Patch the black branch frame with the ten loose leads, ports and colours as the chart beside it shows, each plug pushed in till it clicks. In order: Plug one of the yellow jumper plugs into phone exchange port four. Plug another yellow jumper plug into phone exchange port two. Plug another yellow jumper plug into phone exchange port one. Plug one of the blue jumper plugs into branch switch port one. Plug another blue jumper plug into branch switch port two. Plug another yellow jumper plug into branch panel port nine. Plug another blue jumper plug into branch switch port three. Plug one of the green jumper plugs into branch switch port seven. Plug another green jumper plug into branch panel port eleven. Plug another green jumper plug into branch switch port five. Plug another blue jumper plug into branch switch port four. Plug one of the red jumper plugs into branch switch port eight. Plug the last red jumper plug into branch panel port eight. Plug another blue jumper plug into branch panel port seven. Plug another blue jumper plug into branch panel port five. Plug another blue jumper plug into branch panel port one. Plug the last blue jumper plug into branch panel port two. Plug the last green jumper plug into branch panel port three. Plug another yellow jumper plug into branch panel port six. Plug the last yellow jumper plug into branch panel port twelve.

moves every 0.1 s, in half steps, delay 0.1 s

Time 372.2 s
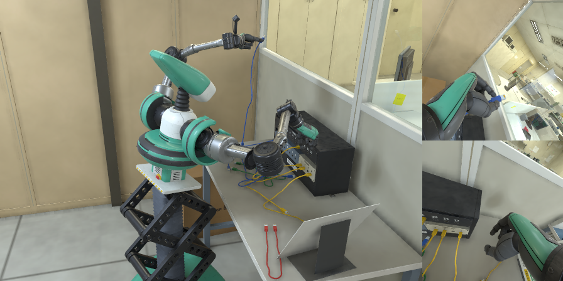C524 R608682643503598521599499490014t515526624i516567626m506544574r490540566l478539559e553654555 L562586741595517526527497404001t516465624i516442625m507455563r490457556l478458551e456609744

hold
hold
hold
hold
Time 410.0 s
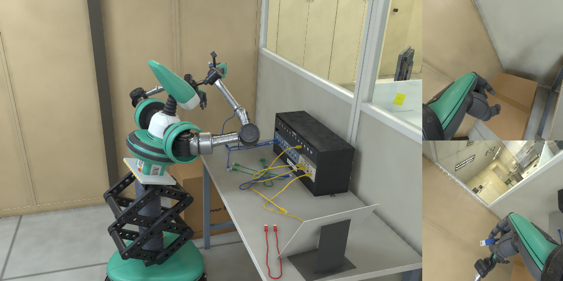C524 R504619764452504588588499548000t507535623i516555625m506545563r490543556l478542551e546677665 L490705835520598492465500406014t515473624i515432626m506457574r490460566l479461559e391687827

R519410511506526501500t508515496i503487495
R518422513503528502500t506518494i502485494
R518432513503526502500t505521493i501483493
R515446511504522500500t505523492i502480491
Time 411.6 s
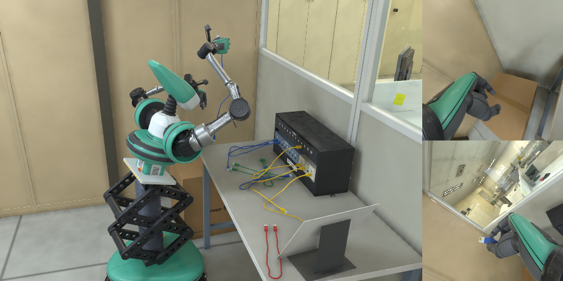C524 R512590769482500598598499518002t512534624i516557626m506545563r490543556l478542551e535652675 L490705835520598492465500406014t515473624i515432626m506457574r490460566l479461559e391687827

hold
hold
hold
hold
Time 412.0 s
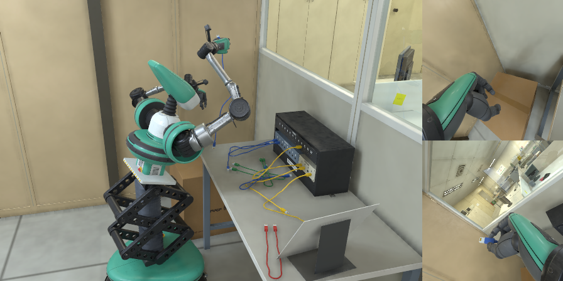C524 R512590769482500598598499518002t511534624i516557626m506545563r490543556l478542551e535652675 L490705835520598492465500406014t515473624i515432626m506457574r490460566l479461559e391687827

hold
hold
hold
hold
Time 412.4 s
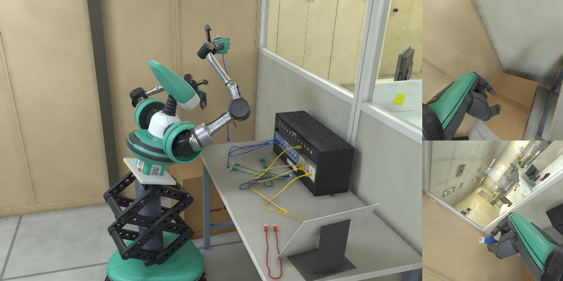C524 R512590769482500598598499518002t511534624i516557626m506545563r490543556l478542551e535652675 L490705835520598492465500406014t515473624i515432626m506457574r490460566l479461559e391687827

Rt502512497
hold
hold
hold
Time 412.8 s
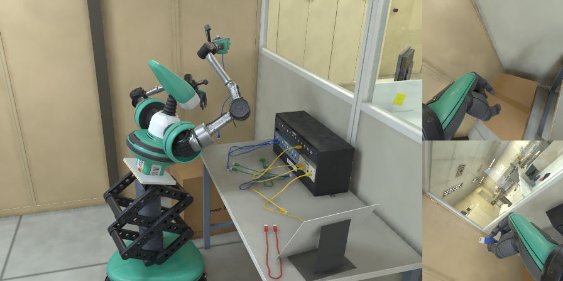C524 R512590769482500598598499518002t511534624i516557626m506545563r490543556l478542551e535652675 L490705835520598492465500406014t515473624i515432626m506457574r490460566l479461559e391687827

hold
hold
hold
hold
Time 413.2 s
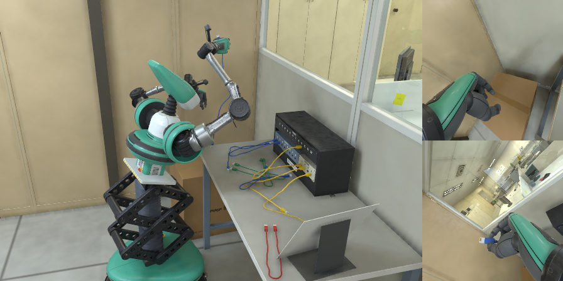C524 R512590769482500598598499518002t511534624i516557626m506545563r490543556l478542551e535652675 L490705835520598492465500406014t515473624i515432626m506457574r490460566l479461559e391687827

hold
Rt501512496i502487495
hold
hold
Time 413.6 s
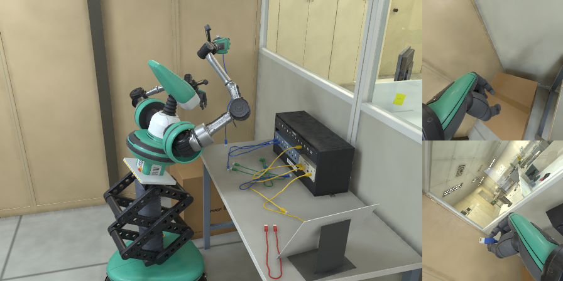C524 R512590769482500598598499518002t510534624i517557626m506545563r490543556l478542551e535652675 L490705835520598492465500406014t515473624i515432626m506457574r490460566l479461559e391687827

hold
hold
hold
Rt504513497i501489496
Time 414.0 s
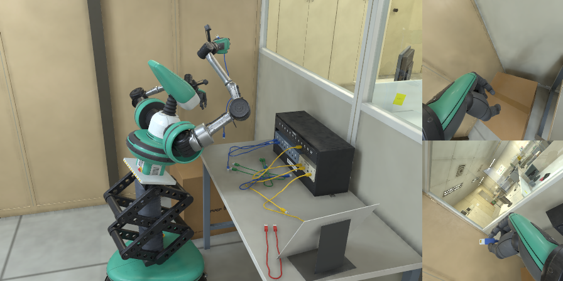C524 R512590769482500598598499518002t509534624i517556625m506545563r490543556l478542551e535652675 L490705835520598492465500406014t515473624i515432626m506457574r490460566l479461559e391687827

hold
hold
hold
hold
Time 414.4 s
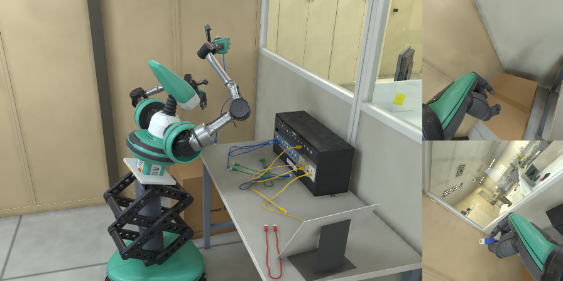C524 R512590769482500598598499518002t509534624i516556625m506545563r490543556l478542551e535652675 L490705835520598492465500406014t515473624i515432626m506457574r490460566l479461559e391687827

hold
hold
hold
Rt505513496
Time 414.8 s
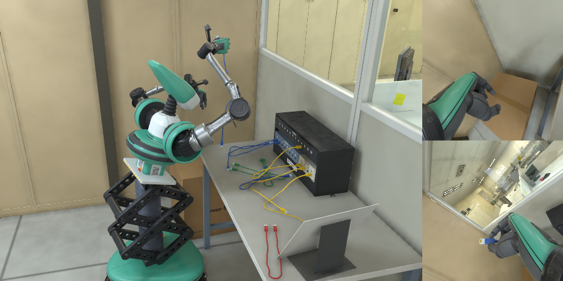C524 R512590769482500598598499518002t509534624i516556625m506545563r490543556l478542551e535652675 L490705835520598492465500406014t515473624i515432626m506457574r490460566l479461559e391687827

hold
hold
hold
hold
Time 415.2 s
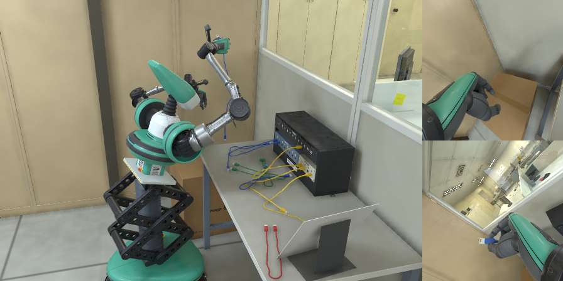C524 R512590769482500598598499518002t509534624i516557626m506545563r490543556l478542551e535652675 L490705835520598492465500406014t515473624i515432626m506457574r490460566l479461559e391687827

hold
hold
hold
hold
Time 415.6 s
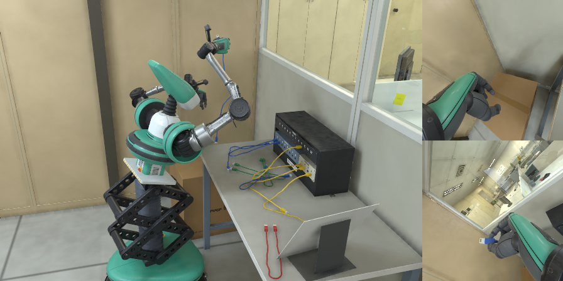C524 R512590769482500598598499518002t510534624i516557626m506545563r490543556l478542551e535652675 L490705835520598492465500406014t515473624i515432626m506457574r490460566l479461559e391687827

hold
hold
hold
hold
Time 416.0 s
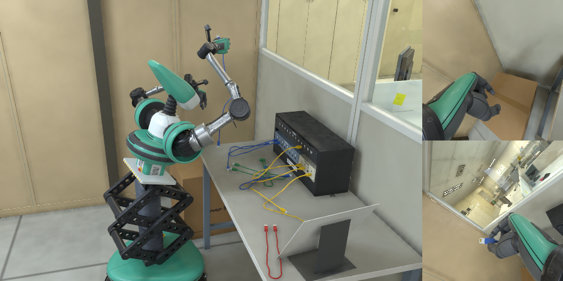C524 R512590769482500598598499518002t510534624i516557626m506545563r490543556l478542551e535652675 L490705835520598492465500406014t515473624i515432626m506457574r490460566l479461559e391687827

hold
hold
hold
hold
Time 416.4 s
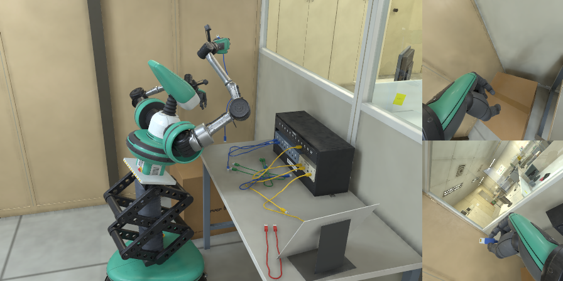C524 R512590769482500598598499518002t510534624i516557626m506545563r490543556l478542551e535652675 L490705835520598492465500406014t515473624i515432626m506457574r490460566l479461559e391687827

hold
hold
hold
hold
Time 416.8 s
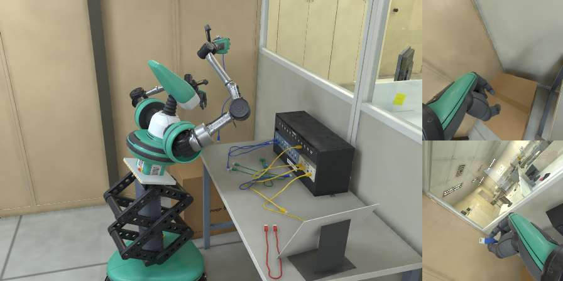C524 R512590769482500598598499518002t510534624i516557626m506545563r490543556l478542551e535652675 L490705835520598492465500406014t515473624i515432626m506457574r490460566l479461559e391687827

hold
hold
hold
hold
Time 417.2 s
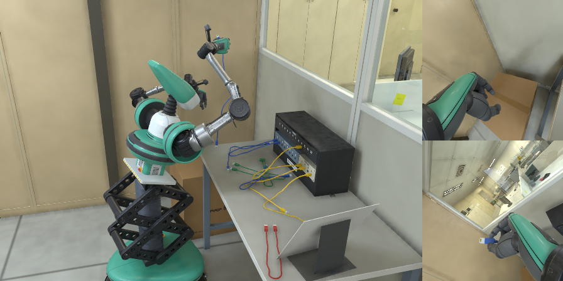C524 R512590769482500598598499518002t510534624i516557626m506545563r490543556l478542551e535652675 L490705835520598492465500406014t515473624i515432626m506457574r490460566l479461559e391687827

hold
hold
hold
hold
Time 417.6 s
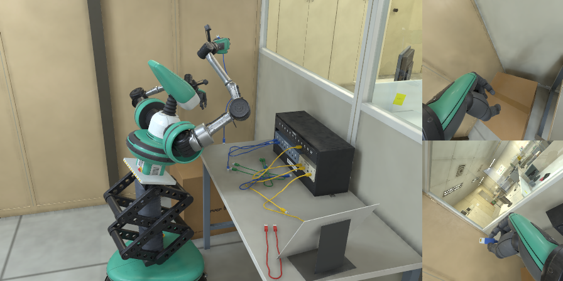C524 R512590769482500598598499518002t510534624i516557626m506545563r490543556l478542551e535652675 L490705835520598492465500406014t515473624i515432626m506457574r490460566l479461559e391687827

hold
hold
hold
hold
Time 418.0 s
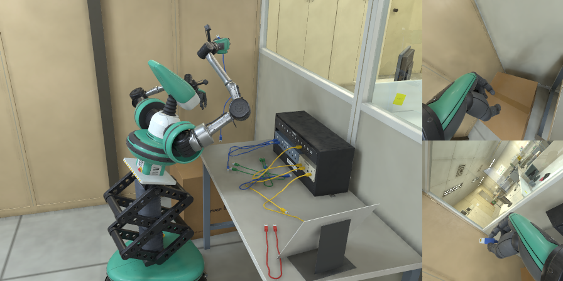C524 R512590769482500598598499518002t510534624i516557626m506545563r490543556l478542551e535652675 L490705835520598492465500406014t515473624i515432626m506457574r490460566l479461559e391687827

B501499501
B506494509
B515486521
B521480529
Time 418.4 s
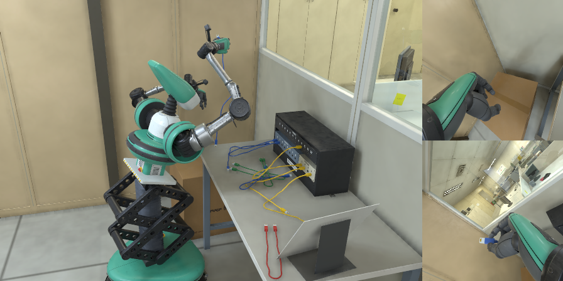C524 R512589770482500598598499518002t510534624i516557626m506545563r490543556l478542551e537652675 L489705835520598493466500406014t515473624i515432626m506457574r490460566l479461559e391687826

R513502498 B521479529
B515485521
hold
hold
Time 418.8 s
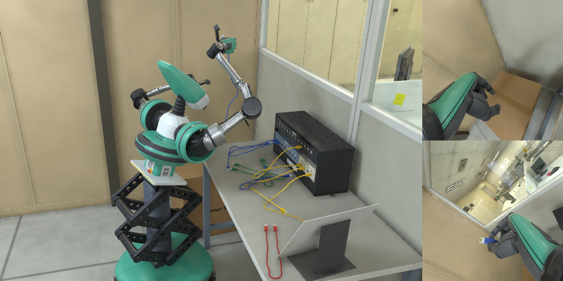C524 R520590773474500597597500526002t510534624i516557626m506545563r490543556l478542551e549652681 L491705837520598494473500404014t515473624i515432626m506457574r490460566l479461559e393687821

hold
hold
hold
hold
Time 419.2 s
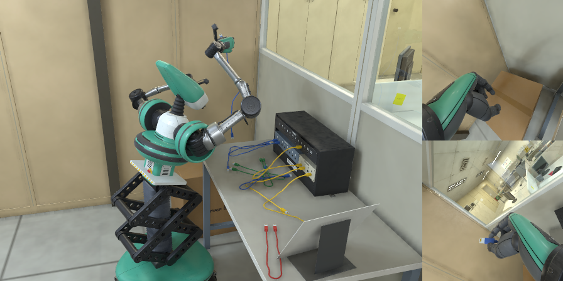C524 R517589774474500596596499526002t510534624i516557626m506545563r490543556l478542551e549652682 L489705837520598494474500404014t515473624i515432626m506457574r490460566l479461559e392687821

hold
hold
hold
hold
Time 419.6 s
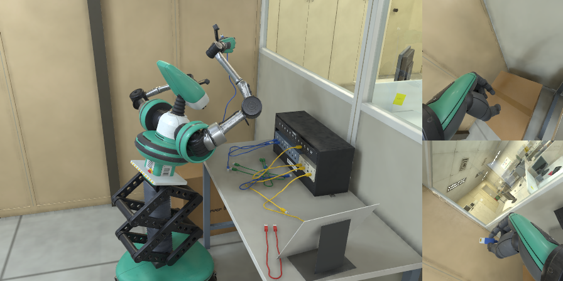C524 R517590774474500597597499526002t510534624i516557626m506545563r490543556l478542551e549652681 L489705837520598494473500404014t515473624i515432626m506457574r490460566l479461559e392687821

hold
hold
hold
hold
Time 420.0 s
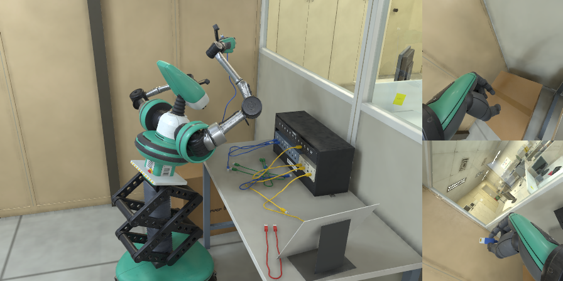C524 R518590773474500597597499526002t510534624i516557626m506545563r490543556l478542551e549652681 L490705837520598494473500404014t515473624i515432626m506457574r490460566l479461559e392687821

hold
hold
hold
hold
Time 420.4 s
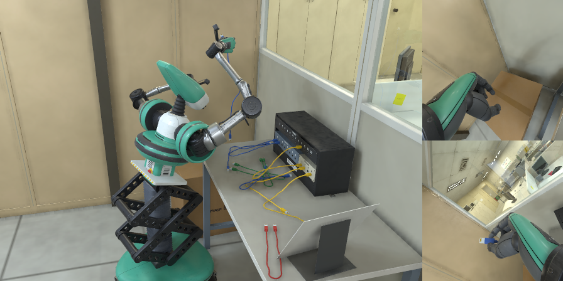C524 R518590773474500597597499526002t510534624i516557626m506545563r490543556l478542551e549652681 L490705837520598494473500404014t515473624i515432626m506457574r490460566l479461559e392687821

hold
hold
hold
hold
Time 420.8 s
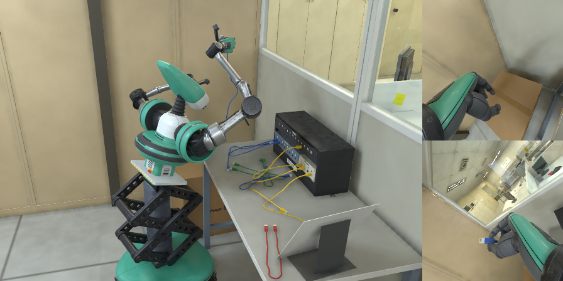C524 R518590773474500597597499526002t510534624i516557626m506545563r490543556l478542551e549652681 L490705837520598494473500404014t515473624i515432626m506457574r490460566l479461559e392687821

hold
hold
hold
hold
